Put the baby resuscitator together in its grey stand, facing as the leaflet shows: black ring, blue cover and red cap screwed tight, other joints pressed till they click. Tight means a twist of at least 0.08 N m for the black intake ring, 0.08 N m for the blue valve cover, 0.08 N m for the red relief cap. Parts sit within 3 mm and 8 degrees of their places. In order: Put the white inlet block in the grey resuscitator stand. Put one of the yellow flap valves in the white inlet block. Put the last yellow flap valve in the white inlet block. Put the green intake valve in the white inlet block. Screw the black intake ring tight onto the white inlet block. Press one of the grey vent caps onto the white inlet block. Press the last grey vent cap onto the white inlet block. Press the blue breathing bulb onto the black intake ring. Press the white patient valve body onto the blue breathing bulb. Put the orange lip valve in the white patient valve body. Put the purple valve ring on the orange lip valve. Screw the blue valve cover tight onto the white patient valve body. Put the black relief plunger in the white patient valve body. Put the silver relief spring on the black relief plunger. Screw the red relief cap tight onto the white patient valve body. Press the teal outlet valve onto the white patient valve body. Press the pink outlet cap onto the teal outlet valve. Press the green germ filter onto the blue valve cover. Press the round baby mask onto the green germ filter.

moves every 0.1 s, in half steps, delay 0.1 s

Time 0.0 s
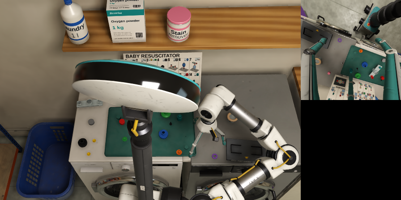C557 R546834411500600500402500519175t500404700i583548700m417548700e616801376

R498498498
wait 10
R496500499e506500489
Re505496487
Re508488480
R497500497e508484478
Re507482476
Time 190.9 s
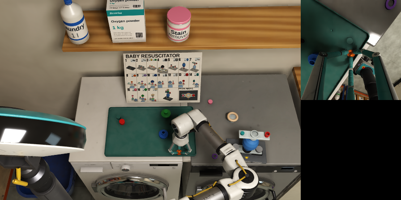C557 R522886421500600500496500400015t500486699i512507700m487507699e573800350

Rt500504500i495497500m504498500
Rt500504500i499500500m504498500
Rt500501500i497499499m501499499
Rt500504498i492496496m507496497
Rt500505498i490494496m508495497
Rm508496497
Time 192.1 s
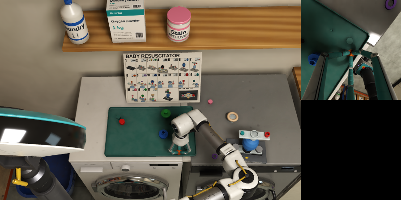C557 R522886421500600500496500400008t500489699i508505699m490506699e573800350

R498450498
R504412500i491495497
R514380499
R532362498500498500500m510495496e512456477
R550358496
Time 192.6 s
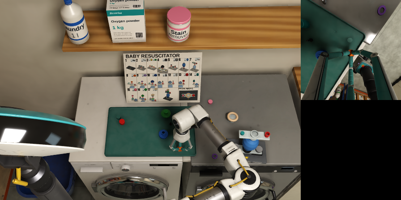C557 R523873421500600500496500400008t500489699i509505700m490506699e574797349

R576368497498496500500t500507498i490494496
R596384495498496500500i489494496m511495496
R618404496500494500500
R630422495500494500500m510494496
R640436496500494498500
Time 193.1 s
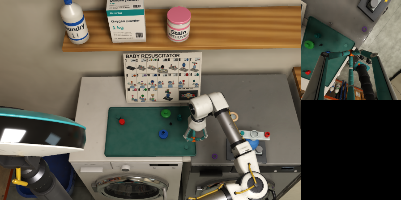C557 R541845421499600500498500400008t500490699i509505700m490506699e577789341

R644448496500494498500
R646450498500494498500
R646452496500494498500
R646452496500494498500
R642454496500494498500
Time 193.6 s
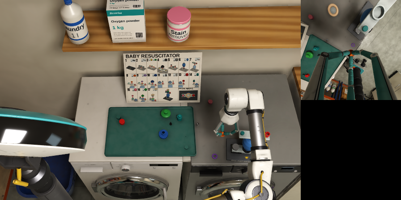C557 R573833420499600500503500400008t500489699i508505700m490505699e578787335

R632458497500494498500
R618466496502494496500e492476527
R594494497e493482519
R570522497502496496500
R540538497
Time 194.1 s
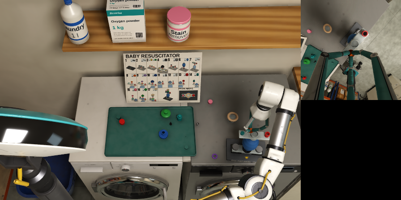C557 R602826420498600500508500400008t500490699i508505700m490505699e577783339

R518536499
R502522498
hold
hold
Ri490493496m511495496
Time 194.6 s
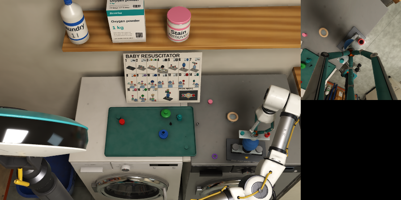C557 R608833420499600500509500400008t500490699i508505700m490505699e577784338

hold
hold
hold
hold
hold
hold
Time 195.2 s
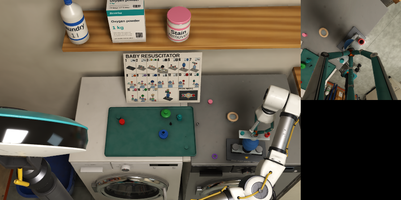C557 R608833420500600500509500400008t500490699i509504700m490505699e577784338

R496502498
R496508500500498500500
R496512500
R496510498500494500500
R496506498500476500500
R496502496500454500500
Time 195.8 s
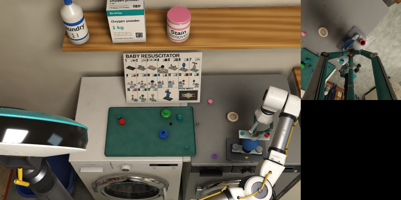C557 R608835420500600500511500401008t500490699i509504700m490505699e577785338

R496500498500440500500
R496498500500434500500
R494498498500432500500
R494498496500432500500
R496498494502434500500
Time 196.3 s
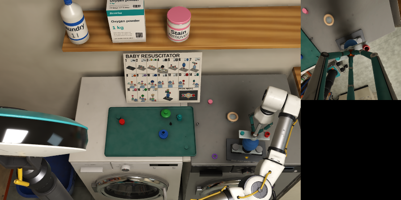C557 R607836420500600499555500417007t500490699i509504700m490505699e577785339

R498498494502434500500
R498498494500432500500
R498498498500432500500
R498498498500432500500
R496498498500438500500
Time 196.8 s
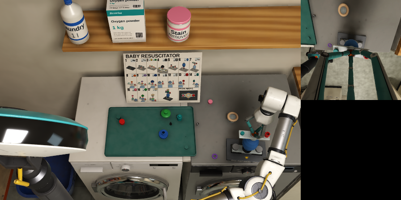C557 R608836420500600500589500455007t500490699i509504700m491505699e578785338

R496498496500456500500i489495496m510495497
hold
hold
hold
hold
R496498498
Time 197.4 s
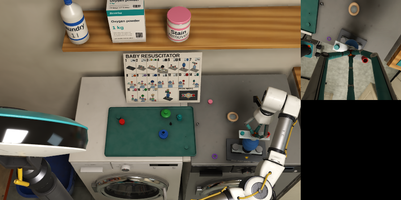C557 R607836420500600499598500479007t500490699i508504700m491506700e578785338

R496500498t500505498i492496497m508496497
Rt500502499i497499499m503499499
Rt500499500i501500500m499500500
Rt500499500i501501500m499501500
Rt500498500i501501500m498501500
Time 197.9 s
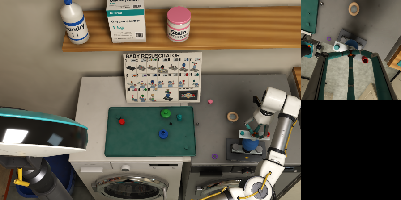C557 R607837420500600499598500478010t500489699i510505700m489506700e578785338

Rt500497500i502501500m498501500
Rt500493501i506504500m495503500
Rt500490501i508504500m493504500
Rt500489501i507504500m493504500
Rt500492501i506503501m493503501
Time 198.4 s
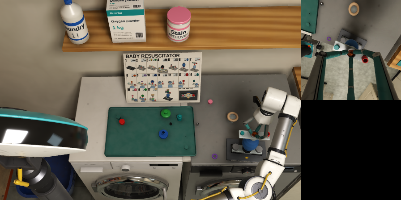C557 R607837420500600500598500478022t500481699i514508699m486509699e578785338

Rt500501500i506503501m495502501
Rt500504500
Rm502499500
Ri505503501
Rm503499500
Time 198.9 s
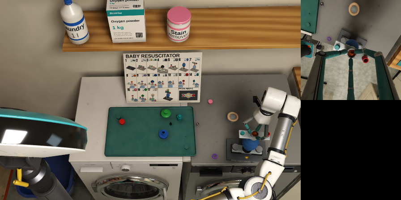C557 R607837420500600500598500478027t500481700i517510699m481511700e578785338

hold
R498496498i504502502
R498478498
R494456496t500496500i506503502m497501500
R473436494t500492500i504502500m493504500
R447434490i502502499
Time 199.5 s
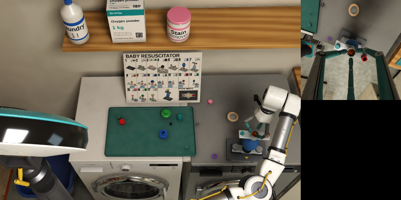C557 R607832420500600499598500478033t500478700i522513701m481511700e577785339

R415462486500502498500
R390496482i500500499
R372528479500504500500
R366546477
R374570479500504502500
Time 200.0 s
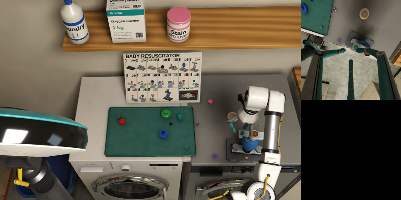C557 R586829417501600500597499477042t500473700i524514699m476514700e579785333

R390594482
R423614485
R451624489
R475620494e505512486
R488612495
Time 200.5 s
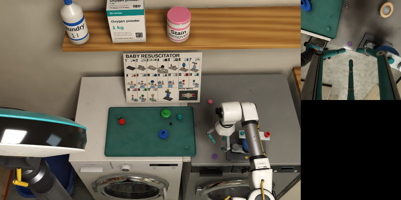C557 R568852414501600500597499475042t500473700i524514699m476514700e580790327

R494602498
R498600498
R498596498
R498586498
R498566498
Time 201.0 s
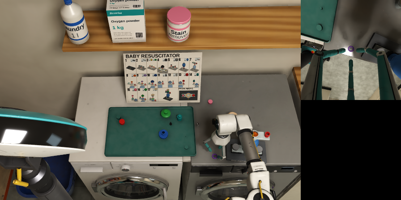C557 R567876414500600499597499475042t500473700i524514699m476514700e580793327

R498544498
R498524496
R498508496
hold
hold
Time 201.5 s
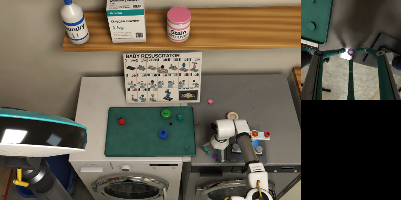C557 R567884414500600500597500476042t500473700i524514699m476514700e580795327

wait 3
R498496500
hold
hold
R498496498
hold
hold
R498504498
R498512496
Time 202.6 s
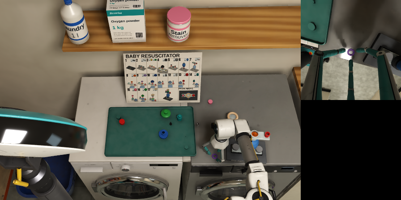C557 R567884414500600500597500476042t500473700i524514699m476514700e580794327

R498516496
R498512498
R498506498
hold
hold
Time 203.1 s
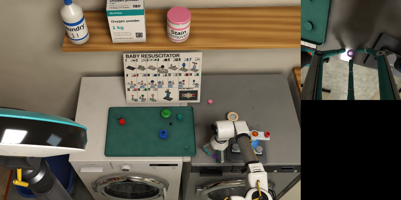C557 R567887414500600500597500476042t500473700i524514699m476514700e580795328

Rt500503500i498499500m503498500
Rt500505500i496498500m505497500
Rt500505500i496498500
Rt500505500i496498500m505497500
Rt500505500i496498500m505497500
Rt500505500i496498500m505497500
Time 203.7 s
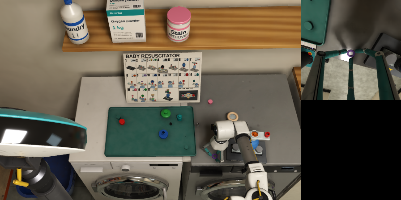C557 R567887414500600500597500476028t500480700i519511699m482510700e580795328

Rt500505500i496498500m505497500
Rt500505500i496498500m501499500
Rt500499500i496497500
Rt500503499i497498499m505497498
Rt500508497i492495497m511493496
hold
Rt500507498i492495497m510494497
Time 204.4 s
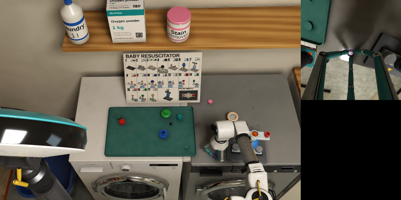C557 R567887414500600500597500476016t500486699i513508699m488507699e580795328

Rt500508497i490494496m512493496
Rt500509497i489493496m513492495
R498496498t500510496i487493495m515492494
R498494498t500511496i486492494m516491493
R498492498t500512496i485491494m517490493
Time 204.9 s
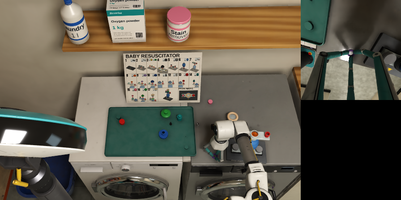C557 R567887414500600500597500476016t500487698i513508699m488507699e580795328

R498490498t500512496i485490494m518490493
R498488498
R498486498
R498484498
R498482498
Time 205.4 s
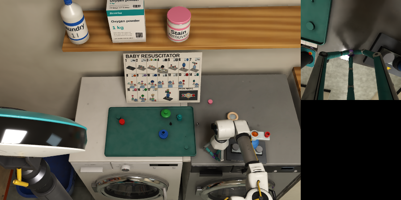C557 R567885414500600500597500476016t500487698i513508699m487507699e580795327

R498486498
hold
hold
hold
R498476498
R498448498
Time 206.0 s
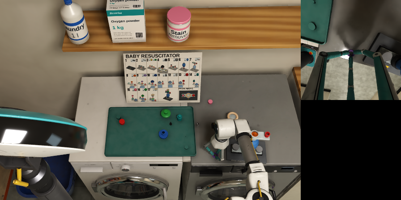C557 R567883414500600500597500476016t500487698i513508699m487507699e580794327

R498408498
R496380498
R496358498
R498348498
R506344498
